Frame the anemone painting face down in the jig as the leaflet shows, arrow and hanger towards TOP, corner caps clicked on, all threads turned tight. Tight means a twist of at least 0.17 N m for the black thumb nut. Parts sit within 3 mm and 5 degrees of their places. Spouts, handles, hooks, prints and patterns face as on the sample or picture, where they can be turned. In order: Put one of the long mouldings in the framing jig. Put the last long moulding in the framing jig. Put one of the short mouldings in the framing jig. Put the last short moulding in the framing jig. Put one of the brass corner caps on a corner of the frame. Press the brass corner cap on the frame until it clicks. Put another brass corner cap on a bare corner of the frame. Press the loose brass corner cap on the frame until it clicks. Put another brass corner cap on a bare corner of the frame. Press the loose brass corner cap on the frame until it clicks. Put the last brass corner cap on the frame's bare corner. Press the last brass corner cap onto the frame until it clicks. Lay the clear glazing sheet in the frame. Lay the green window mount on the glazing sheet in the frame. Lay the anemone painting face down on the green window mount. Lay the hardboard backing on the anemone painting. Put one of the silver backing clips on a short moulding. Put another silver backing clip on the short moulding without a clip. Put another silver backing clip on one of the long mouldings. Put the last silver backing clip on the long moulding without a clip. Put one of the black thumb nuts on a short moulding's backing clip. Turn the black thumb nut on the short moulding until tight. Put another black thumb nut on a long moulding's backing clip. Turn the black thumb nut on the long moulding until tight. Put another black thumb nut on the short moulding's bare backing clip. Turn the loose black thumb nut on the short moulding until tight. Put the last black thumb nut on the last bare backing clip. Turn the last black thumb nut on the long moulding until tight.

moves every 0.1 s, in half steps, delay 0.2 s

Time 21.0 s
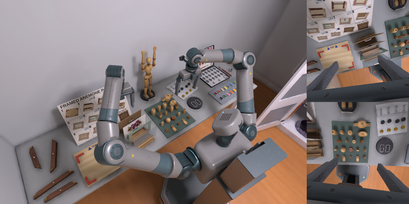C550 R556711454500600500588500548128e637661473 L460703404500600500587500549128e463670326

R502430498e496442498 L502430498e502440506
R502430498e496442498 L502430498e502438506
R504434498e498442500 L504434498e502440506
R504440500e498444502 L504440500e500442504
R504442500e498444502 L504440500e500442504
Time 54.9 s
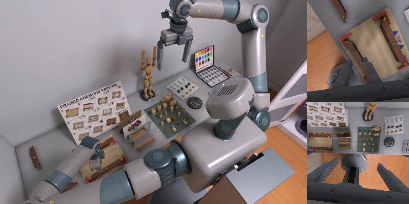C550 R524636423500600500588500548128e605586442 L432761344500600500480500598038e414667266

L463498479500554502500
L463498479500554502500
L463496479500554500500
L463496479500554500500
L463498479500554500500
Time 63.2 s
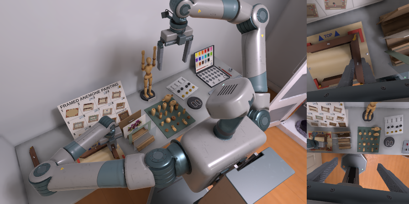C550 R524636423500600500588500548128e605586441 L447767377500600500586500551023e406683303

hold
L504500500500498500500
hold
hold
L502512502
L504526502498500500500
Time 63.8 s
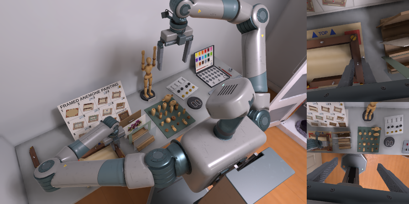C550 R524636423500600500588500548128e605586441 L450771380500600500581500558023e407687308

L502528500
L500520498500500500500
L496508496
L493502491
L495500492
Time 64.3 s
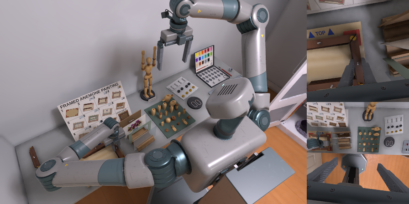C550 R524636423500600500588500548128e605586441 L449775380500600499581500558023e407689309

L496500494498500498500
L500504498494500496500
L502506500490500495500
L502508502494502498500
L500506502
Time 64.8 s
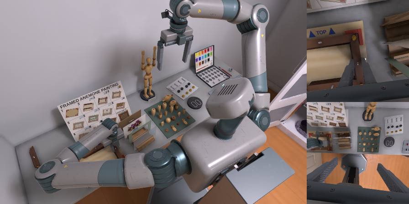C550 R524636423500600500588500548128e605586441 L448776379502600498581499559023e407689307

L500508500506500504500
L502508500508500507500e498498496
L504508498
hold
L506500500502500500500
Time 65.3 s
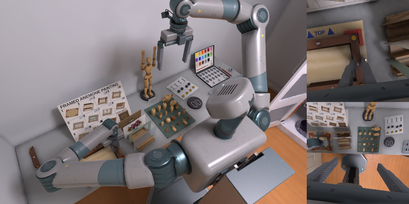C550 R524636423500600500588500548128e605586441 L448778379501600499581500558023e407690308

hold
hold
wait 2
L502498498500500500515
hold
hold
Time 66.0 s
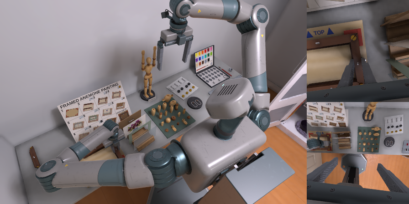C550 R524636423500600500588500548128e605586441 L449778379500600500581500558023e407690308

hold
hold
L502498500
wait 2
L502474500
L500448498
L488416497502500502500
L468400496504500504500
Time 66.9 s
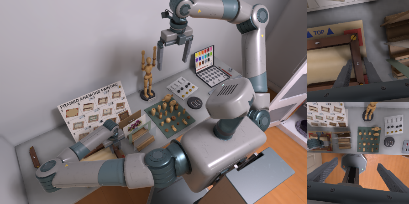C550 R524636423500600500588500548128e605586441 L449778379500600500581500558038e407689308

L429416491508500507500
L395444486510500507500
L365472482511498509500
L353486481511498509500
L347492482511498509500
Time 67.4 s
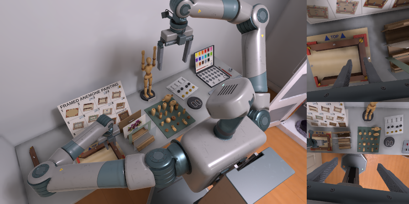C550 R524636423500600500588500548128e605586441 L440763378498600503581500558038e406681300

L347496482511498509503
L347496480511498511500
L347496480513498511500
L347496480513498511500
L347496480513498511500
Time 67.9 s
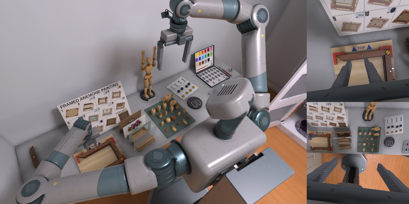C550 R524636423500600500588500548128e605586441 L411761375493599510581500559041e408675285

L347496480511498511500e503486482
L345494480511498511500
L345494480513498511500
L347494480513498511500
L347494480513498511500
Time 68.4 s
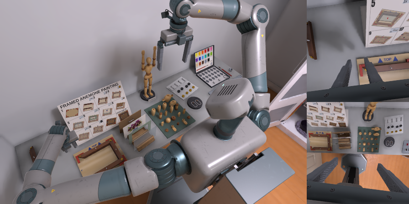C550 R524636423500600500588500548128e605586442 L380761371487597518580500560041e409672279

L347494480511498511500
L347496480511498511500
L349500481511498511500
L357514483511498511500
L371532484511498511500e491534566
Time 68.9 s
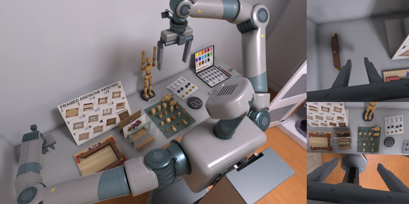C550 R524636423500600500588500548128e605586442 L350761367481595526579499561041e409673281

L399544488511498511500
L427546490
L458534495506498506500
hold
hold
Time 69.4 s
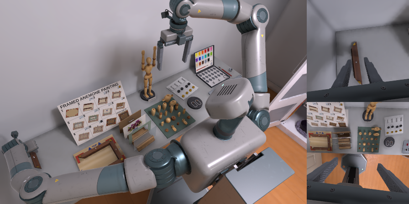C550 R523636423500600500588500548128e605586442 L326767364475591532579499562041e407679291

hold
hold
hold
hold
hold
L504512500
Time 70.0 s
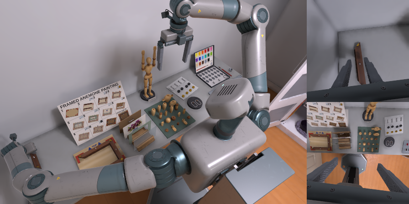C550 R524636423500600500588500548128e605586442 L323770363474591533578500562041e407681293

L506528502
L508542503500502500500
L508546503
L506540500
L506534498
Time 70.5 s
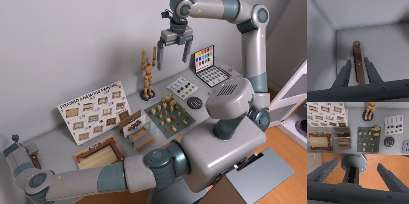C550 R524636423500600500588500548128e605586442 L324774364474591533579500562041e407683295

L506520498
L504510498
hold
hold
hold
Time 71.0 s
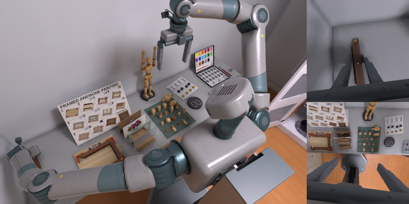C550 R524636423500600500588500548128e605586442 L324780364474591533579500561041e407687297

L502496500500500500460
hold
hold
hold
hold
L504496498
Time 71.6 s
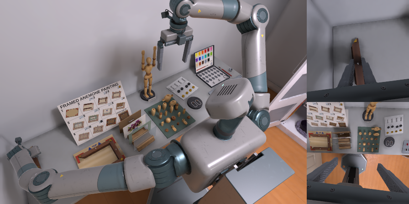C550 R524636423500600500588500548128e605586442 L324780364474591533579500561023e407687297

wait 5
L502470500
L504444498
L513414487
L526400468
L547404437
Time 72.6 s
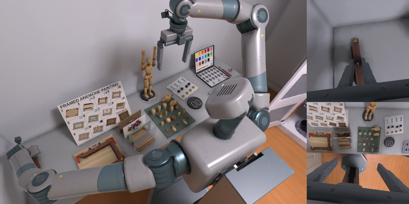C550 R523636423501600500588500548128e605586442 L324777364474591533579500562023e407685296

L565418411
L578430392
L587440388500504500500
L587452406500516498500
L583464432500532498500
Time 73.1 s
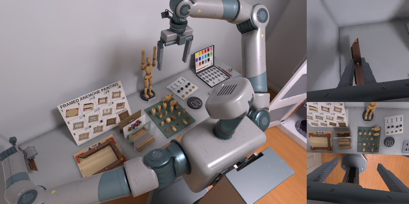C550 R524636423501600500588500548128e605586442 L332761352473590533579501562023e410673275

L575478462500544498500
L563488483500550498500
L556494498500552500500
L552496506500554500500
L550498508500554500500
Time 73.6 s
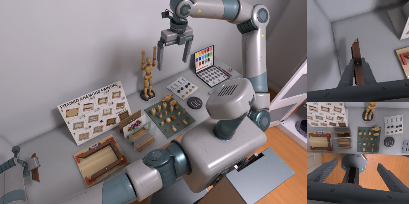C550 R524636423500600500588500548128e605586442 L347754340480591538589500545023e417662258

L547498510500554500500
L547498510500554500500
L547498510500554500500
L547498510500554500500
L547500510500554500500
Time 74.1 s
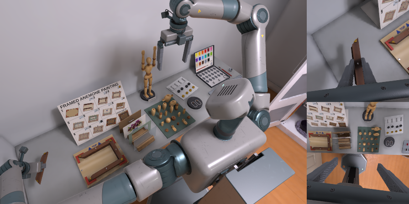C550 R524636423500600500588500548128e605586442 L356754341495591542599500511023e417662258

L547500510500554500500
L547500510500554500500
L546498507500552500500
L546498505500552500500
L546498505500552500500
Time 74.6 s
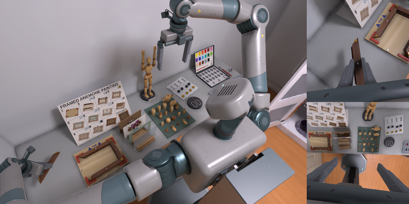C550 R524636423500600500588500548128e605586442 L365755343510591541597500474023e416663260

L548498506500554500500
L548500506500554500500
L546500505500554500500
L546500505500554498500
L546498505500554498500
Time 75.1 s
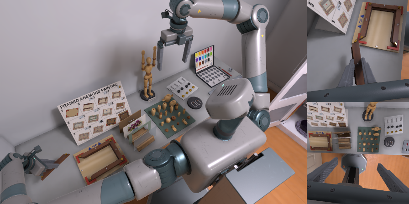C550 R524636423500600500588500548128e605586442 L374755344524591534582500442023e414666264

L544498503500554500500
L544498503500554500500
L544500501500552500500
L544498503500552500500e488508529
L544500503500554500500
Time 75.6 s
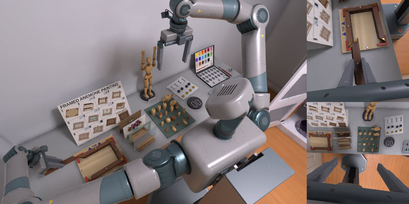C550 R524636423500600500588500548128e605586442 L382756346535591524555500417023e412669269

L544498503500554500500
L542500501500554500500
L542500501500554500500
L540500501500554500500
L538500503500552500500
